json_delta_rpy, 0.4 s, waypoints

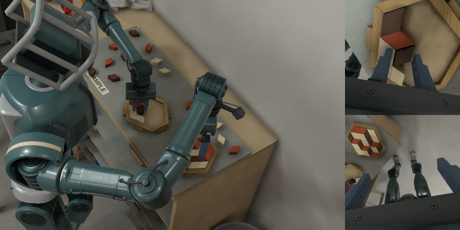R 476 -69 396, 0 0 -100, 0 -100 0, 110. L 285 305 52, 0 1 -100, 99 11 0, 34. Base. Camera 319 -927 1527, 5 63 -77, 100 3 8

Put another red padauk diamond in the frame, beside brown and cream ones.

{"left": {"position": {"x": 2.9, "y": 0.7, "z": 16.1}, "rotation": {"roll": -0.1, "pitch": 0.2, "yaw": -0.2}}, "base": {"forward": -0.1, "left": -0.1, "turn_left": 0.0}}
